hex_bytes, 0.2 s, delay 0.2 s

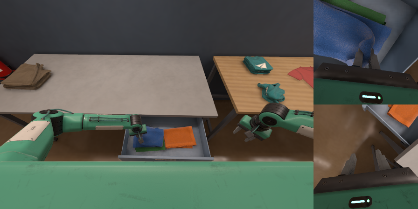R 439 591 224, 0 100 -1, -71 1 70, 50. L -123 808 304, 0 100 0, -98 0 -19, 14. Base. Head 0 54. Camera 1541, 0 81 58, 100 0 0

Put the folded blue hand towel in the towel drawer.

8008008008008008008AD87381D7EF7FD80078AE55800800800800800
